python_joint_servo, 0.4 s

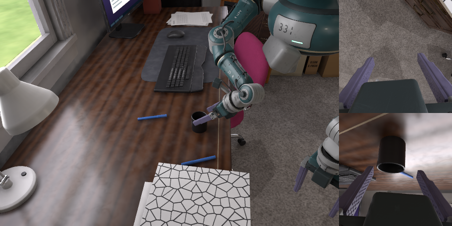R joints 69 1 -102 71 52 -112 -28, 356 -139 851, 17 -69 -71, 97 23 1, 80. L joints 63 48 -62 76 71 -92 23, 397 295 878, 0 0 -100, 0 -100 0, 80. Torso joints 559. Camera 872 387 1486, -44 -63 -64, -78 62 -7
right.servo_j([1.206, 0.014, -1.788, 1.247, 0.914, -1.956, -0.492])
right.gripper.move(0.080)
left.servo_j([1.094, 0.830, -1.087, 1.319, 1.237, -1.604, 0.406])
left.gripper.move(0.080)
torso.move(0.559)

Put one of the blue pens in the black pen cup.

right.servo_j([1.325, -0.106, -1.979, 1.290, 0.965, -1.811, -0.583])
right.gripper.move(0.040)
